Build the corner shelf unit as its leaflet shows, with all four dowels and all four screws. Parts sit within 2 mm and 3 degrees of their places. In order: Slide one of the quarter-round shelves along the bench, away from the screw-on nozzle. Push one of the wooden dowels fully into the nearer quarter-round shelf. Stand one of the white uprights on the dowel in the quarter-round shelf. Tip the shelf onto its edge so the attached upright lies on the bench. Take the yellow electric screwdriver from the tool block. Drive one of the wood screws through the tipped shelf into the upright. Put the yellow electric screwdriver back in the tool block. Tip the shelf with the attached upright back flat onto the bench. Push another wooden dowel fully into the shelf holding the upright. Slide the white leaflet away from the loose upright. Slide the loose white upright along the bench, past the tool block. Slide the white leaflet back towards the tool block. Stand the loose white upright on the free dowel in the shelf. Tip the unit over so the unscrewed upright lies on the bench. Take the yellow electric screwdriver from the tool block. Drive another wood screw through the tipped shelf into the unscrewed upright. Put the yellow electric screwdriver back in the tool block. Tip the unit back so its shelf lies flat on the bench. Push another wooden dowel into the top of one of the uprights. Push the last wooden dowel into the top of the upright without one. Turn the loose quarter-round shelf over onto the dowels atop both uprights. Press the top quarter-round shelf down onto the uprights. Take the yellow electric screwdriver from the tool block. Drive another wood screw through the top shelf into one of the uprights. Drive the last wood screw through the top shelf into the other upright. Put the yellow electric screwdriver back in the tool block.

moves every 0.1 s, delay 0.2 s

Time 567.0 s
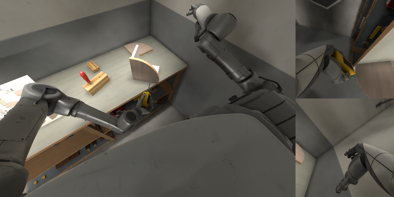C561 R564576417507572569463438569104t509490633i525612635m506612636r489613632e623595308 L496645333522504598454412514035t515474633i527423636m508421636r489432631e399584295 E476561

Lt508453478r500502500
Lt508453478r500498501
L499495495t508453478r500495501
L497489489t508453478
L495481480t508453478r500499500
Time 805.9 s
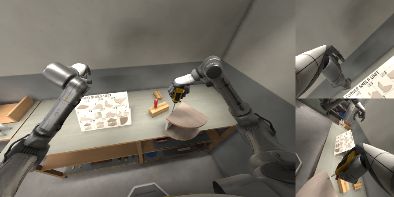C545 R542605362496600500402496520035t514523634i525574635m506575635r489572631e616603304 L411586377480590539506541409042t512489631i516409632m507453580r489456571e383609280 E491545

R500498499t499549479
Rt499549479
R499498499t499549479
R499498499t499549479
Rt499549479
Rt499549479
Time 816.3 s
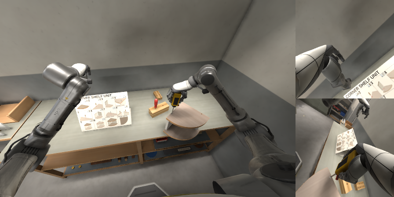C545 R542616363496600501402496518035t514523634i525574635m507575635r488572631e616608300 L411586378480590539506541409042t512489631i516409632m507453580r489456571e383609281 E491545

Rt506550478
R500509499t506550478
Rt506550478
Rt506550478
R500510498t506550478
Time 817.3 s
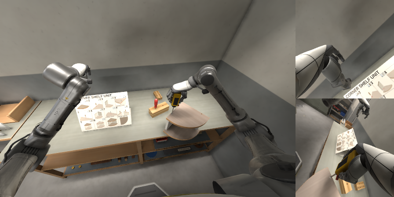C545 R542616363496600501402496518035t514523634i525574635m507575635r488572631e616608300 L411586378480590539506541409042t512489631i516409632m507453580r489456571e383609281 E491545

Rt506550478
R500510499t506550478
Rt506550478
Rt506550478
Rt506550478
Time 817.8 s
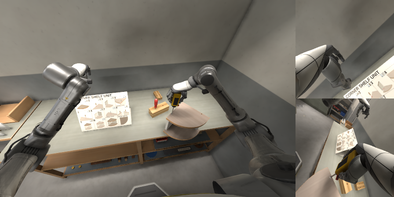C545 R542616363496600501402496518035t514523634i525574635m507575635r488572631e615608300 L411586378480590539506541409042t512489631i516409632m507453580r489456571e383609281 E491545

Rt506550478
Rt506550478
Rt506550478
Rt506550478
Rt506550478
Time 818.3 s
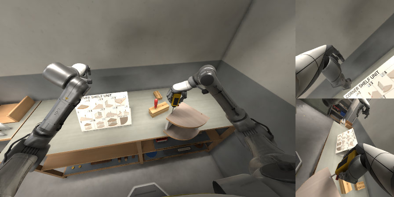C545 R542616363496600501402496518035t514523634i525574635m507575635r488572631e615608300 L411586378480590539506541409042t512489631i516409632m507453580r489456571e383609281 E491545

Rt506550478
Rt506550478
Rt506550478
Rt506550478
Rt506550478
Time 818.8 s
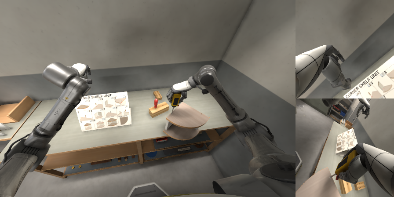C545 R542616363496600501402496518035t514523634i525574635m508575635r488572631e615608300 L411586378480590539506541409042t512489631i516409632m507453580r489456571e383609281 E491545

Rt506550478
R501510499t506550478
Rt506550478
Rt506550478
Rt506550478
Rt506550478
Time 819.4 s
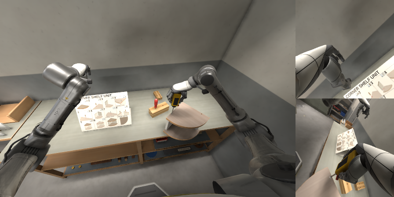C545 R542616363496600501402496518035t514523634i525574635m508575635r488572631e616608300 L411586378480590539506541409042t512489631i516409632m507453580r489456571e383609282 E491545

Rt506550478
Rt506550478
Rt506550478
Rt506550478
Rt506550478
Rt506550478
R500508499t506550478
R500500499t506550478
R500489499t506550478
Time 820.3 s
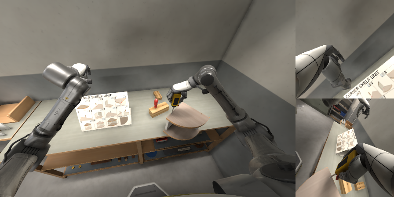C545 R542616363496600501402496517035t514523634i525574635m508575635r488572631e616608300 L411586378480590539506541409042t512489631i516409632m507453580r489456571e383609282 E491545

R500472499t506550478i497471489
R500460498t506550478
R500463497t506550478
R499474497t506550478
R499486498t506550478
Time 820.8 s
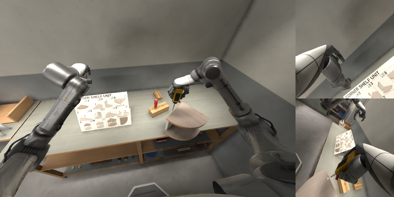C545 R542603362496600500402496519035t514523634i524574635m507575635r488571631e617601304 L411586377480590539506541409042t512489631i516409632m507453580r489456571e383609280 E491545

Rt506550478
Rt506550478
Rt506550478
R500498498t506550478
Rt506550478
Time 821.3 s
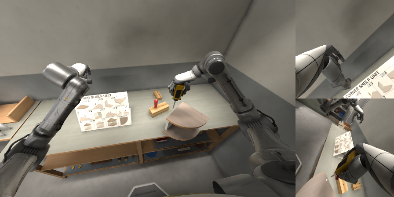C545 R542600362496600500402496519035t514523634i524574635m507575635r488571631e617600306 L411586377480590539506541409042t512489631i516409632m507453580r489456571e383609280 E491545

Rt506550478
R500499498t506550478
Rt506550478
Rt506550478
Rt506550478
Rt506550478
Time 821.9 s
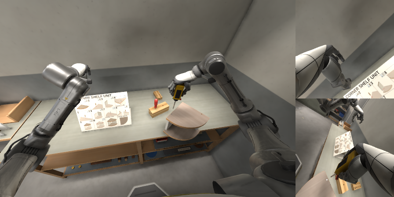C545 R542600362496600500402496519035t514523634i524574635m507575635r488571631e617600305 L411586377480590539506541409042t512489631i516409632m507453580r489456571e383609280 E491545

Rt506550478 B504500500
Rt506550478 B514501500
Rt506550478 B525502501
Rt506550478 B534502501
Rt506550478 B536502501
Rt506550478 B531502500
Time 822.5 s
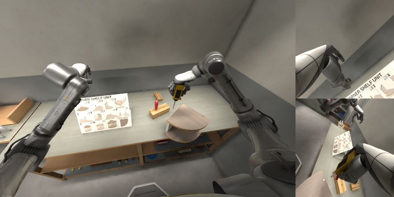C545 R542600363495600500402495519035t514523634i524574635m507575635r488571631e617600306 L411586378480590539506541409042t512489631i516409632m507453580r489456571e383609281 E491545

Rt506550478 B519501500
Rt506550478
Rt506550478
Rt506550478
Rt505550478
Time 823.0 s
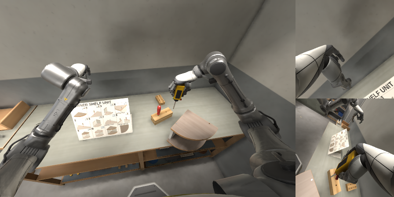C546 R543600360496600500402496519035t514523634i524574635m507575635r488571631e618600303 L411587375480590539506541409042t512489631i516409632m507453580r489456571e383608278 E491545

Rt505550478
Rt505550478
Rt505550478
Rt505550478
Rt505550478
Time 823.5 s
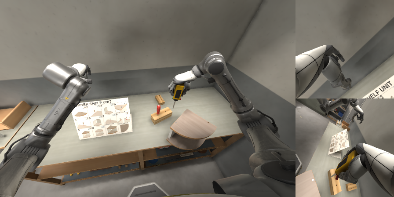C545 R542601362496600500402496519035t514523634i524574635m507575635r488571631e617600305 L411587377480590539506541409042t512489631i516409632m507453580r489456571e383608279 E491545

Rt505550478
R499500502500501500500t505550478
R498503511500503500500t505550478
R498506520500505500500t505550478
R498509530500508500500t505550478
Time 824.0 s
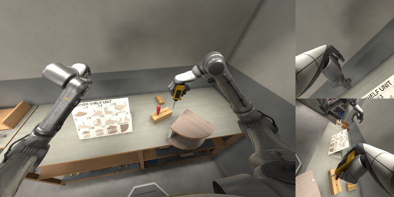C545 R542601363496600500402496520035t514523634i524574635m507575635r488571631e617600306 L411586377480590539506541409042t512489631i516409632m507453580r489456571e383609281 E491545

R497512538501511500500t505550478
R496514544501513500500t505550478
R496515546501514500500t505550478
R496516547501514500500t505550478
R496516547501514499500t505550478
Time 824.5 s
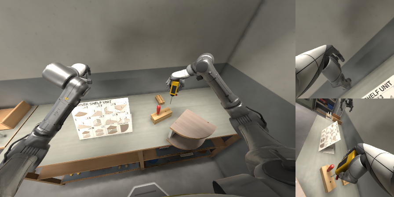C545 R541608382495600500407496538035t514523634i524574635m507575635r488571631e611601311 L411586377480590539506541409042t512489631i516409632m507453580r489456571e383609280 E491545

R496515547501514499500t505550478
R496515547502514500500t505550478e471500518
R496515546502514500500t505550478
R496515546502513500500t505550478
R496514547502513499500t505550478
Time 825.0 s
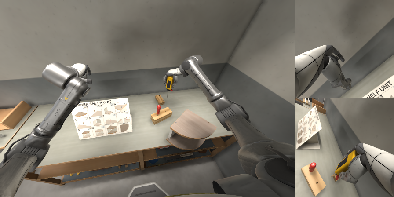C545 R539618408496600500420496559035t514523634i524574635m507575635r488571631e598600320 L411586377480590539506541409042t512489631i516409632m507453580r489456571e383609280 E491545

R497517545502513499500t505550478
R497524540502513500500t505550478
R497531531502510500500t505550478
R498537517t505550478
R500536505502502499500t505550478
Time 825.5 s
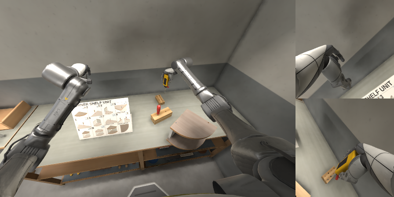C545 R537630432496600501435496576035t514523634i524574635m507575635r488571631e582596329 L411586377480590539506541409042t512489631i516409632m507453580r489456571e383609280 E491545

R501529499t505550478
R500517498501501500500t505550478
R500507498t504550478r501494499
Rt504550478
Rt504550478
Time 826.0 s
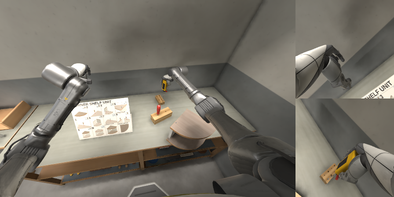C545 R537645435497600502438496578035t514523634i524574635m507575635r488571631e575598329 L411586376480590539506541409042t512489631i516409632m507453580r489456571e383609280 E491545

Rt504550478r501493498
Rt504550478m499484494
Rt504550478
R500502498t504550478
R500507498t504550478
R500511498t504550478
R501511498t504550478
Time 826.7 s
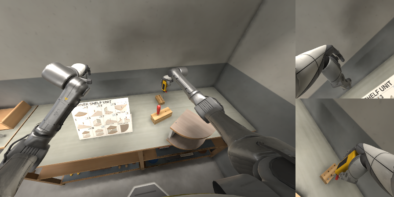C545 R537647435497600503438496578035t514523634i524574635m507575635r488571631e575599329 L411586377480590539506541409042t512489631i516409632m507453580r489456571e383609280 E491545

R501511498t504550478
R501510498t504550478
R500506498t504550478
Rt504550478
Rt504550478
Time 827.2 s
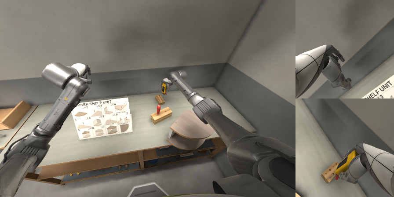C545 R538654435497600503438496578035t514523634i524574635m507575635r488571631e573600329 L411586377480590539506541409042t512489631i516409632m507453580r489456571e383609280 E491545

Rt504550478
Rt504550478
Rt504550478
R500497498t504550478
Rt504550478
Rt504550478
R500497498t504550478
Rt504550478
Rt504550478
R500498498t504550478r500493498
R500501498t504550478
R500503498t504550479
R500504498t504550478
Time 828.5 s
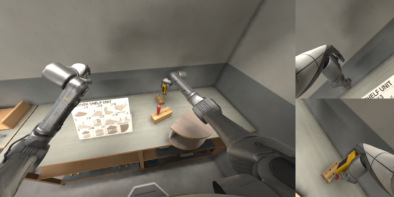C545 R538654435497600503438496578035t514523634i524574635m507575635r488571631e573600329 L411586377480590539506541409042t512489631i516409632m507453580r489456571e383609280 E491545

R500503498t504550478
R500504497t504550478
Rt504550478
Rt504550478
Rt503550478
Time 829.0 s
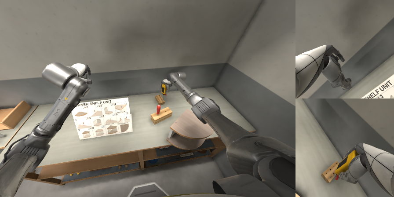C545 R537656436497600503438496578035t514523634i524574635m507575635r488571631e572600330 L411586377480590539506541409042t512489631i516409632m507453580r489456571e383609280 E491545

R501500498t503550478
R501497498t503550478
R501493497t503550478
R501487497t503550478
R500480498t503550478
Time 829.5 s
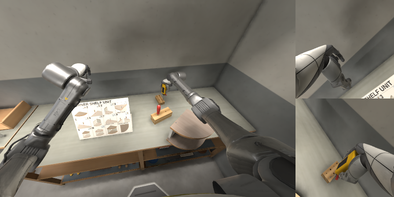C545 R537656435497600503438496578035t514523634i524574635m507575635r488571631e572600329 L411586377480590539506541409042t512489631i516409632m507453580r489456571e383609280 E491545

R500476498t503550478
R500471497t503550478
R500467498t503550478
R500463498t503550478
R499463498t503550478
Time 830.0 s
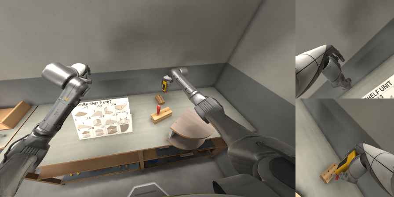C545 R538643435497600503438496578035t514523634i524574635m507575635r488571631e576598329 L411586377480590539506541409042t512489631i516409632m507453580r489456571e383609280 E491545

R500467498t503550478
R500473498t503550478m499485495
R500481498t503550478
R500487498t503550479
Rt503549478
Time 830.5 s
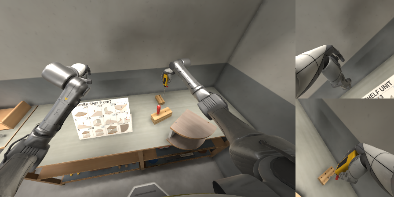C545 R537629435497600503438496578035t514523634i524574635m507575635r488571631e578594331 L411586377480590539506541409042t512489631i516409632m507453580r489456571e383609280 E491545

Rt503549478
Rt503550478
Rt502550478
R501496496t502550478
R505491490t502549478
R512483482t502549478
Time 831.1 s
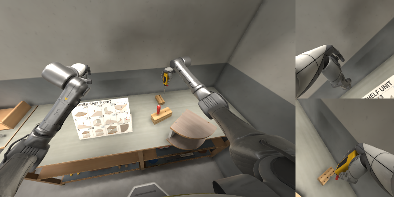C545 R537628435497600503438496578035t514523634i524574635m506575635r487571631e578593331 L411586377480590539506541409042t512489631i516409632m507453580r489456571e383609280 E491545

R519475472t502549478
R523470465t502550479
R525467462t502550479
R526466462t502550478
R526466462t502550478
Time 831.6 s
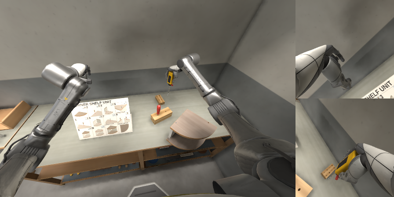C545 R546617423497600504438495578035t514523634i524574635m506575635r487571631e590597325 L411586376480590539506541409042t512489631i516409632m507453580r489456571e383609280 E491545

R526467461t502550478r501493498
R527468460t502550478
R528470459t502550478m500485494
R529474457t502550478
R529478456t502550479
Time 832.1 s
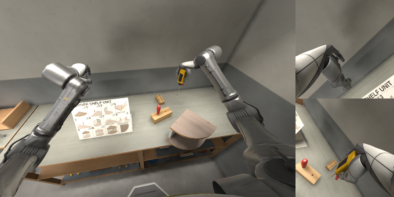C545 R560601403497600504438495578035t514523634i524574635m506575635r488571631e608597315 L411586377480590539506541409042t512489631i516409632m507453580r489456571e383609280 E491545

R530482455t502550479
R531486454t502550478
R532490454t501550478
R531492454t501550478
R531494453t501550478
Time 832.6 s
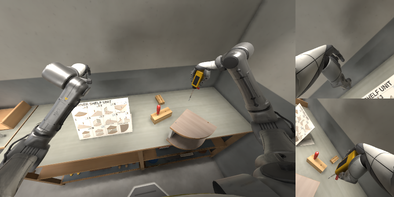C545 R578591378497600504438495578035t514523634i524574635m507575635r488571631e627596296 L411586377480590539506541409042t512489631i516409632m507453580r489456571e383609280 E491545

R532495453t501550478e518505461
R532495453t501550478m499485495e514506462
R530497454t501550478e512506462
R528501457t501550478e513502458
R522507466t501550479e514496458
